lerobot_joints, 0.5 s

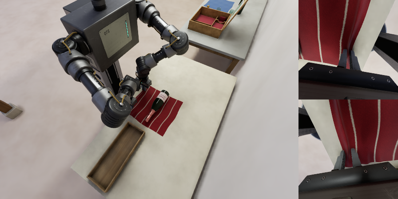R joints 81 16 -123 133 -68 -30 110, 294 -163 13, 0 0 -100, 100 7 0, 20. L joints 83 -10 -121 119 -66 -20 130, 283 14 13, 0 0 -100, -100 -7 0, 10. Torso joints 766. Base. Camera 693 -446 884, -32 40 -86, 80 60 -2
{"right_j1.pos": 81.0, "right_j2.pos": 16.0, "right_j3.pos": -123.0, "right_j4.pos": 133.3, "right_j5.pos": -68.5, "right_j6.pos": -30.0, "right_j7.pos": 110.2, "right_grip.pos": 18, "left_j1.pos": 83.4, "left_j2.pos": -9.9, "left_j3.pos": -121.2, "left_j4.pos": 118.8, "left_j5.pos": -65.8, "left_j6.pos": -19.7, "left_j7.pos": 129.9, "left_grip.pos": 9, "t1.pos": 766.1, "forward.pos": 0.0, "left.pos": 0.0, "turn_left.pos": 0.0}

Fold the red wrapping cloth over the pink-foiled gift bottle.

{"right_j1.pos": 81.2, "right_j2.pos": 16.9, "right_j3.pos": -122.4, "right_j4.pos": 131.6, "right_j5.pos": -67.8, "right_j6.pos": -28.8, "right_j7.pos": 107.5, "right_grip.pos": 4, "left_j1.pos": 83.5, "left_j2.pos": -8.6, "left_j3.pos": -121.0, "left_j4.pos": 117.3, "left_j5.pos": -65.1, "left_j6.pos": -18.7, "left_j7.pos": 127.1, "left_grip.pos": 4, "t1.pos": 765.6, "forward.pos": 0.0, "left.pos": 0.0, "turn_left.pos": 0.0}
